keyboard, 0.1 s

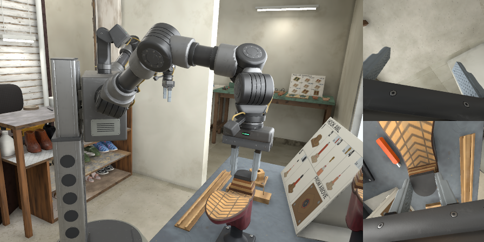R 168 281 608, 0 100 0, -89 0 46, 39. L -82 292 1718, 0 100 0, -29 0 96, 110. Base. Camera 1281, 1 25 97, 100 -4 0

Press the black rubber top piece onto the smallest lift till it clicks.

R> z15
